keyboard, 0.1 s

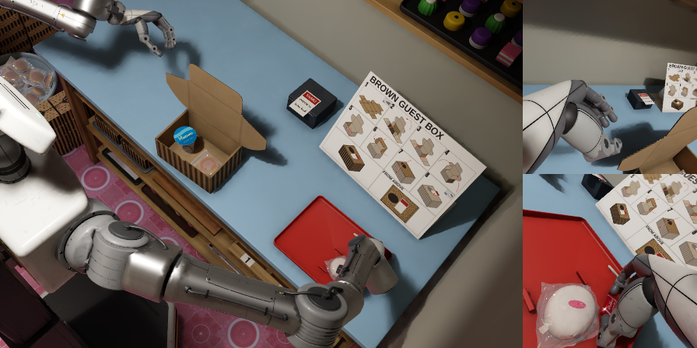R 395 1405 547, 1 100 3, 25 -3 97, 23, tips 15 22 122, 17 75 123, 6 47 75, -11 44 67. L -184 1149 1080, 52 71 -48, -67 -1 -74, 27, tips 15 -29 134, 25 -72 135, 6 -73 135, -11 -73 131. Base. Camera 2213, 7 86 50, 100 -8 0

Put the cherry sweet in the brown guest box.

R> r5 x16 middle 1 0 -2 ring 0 1 -1
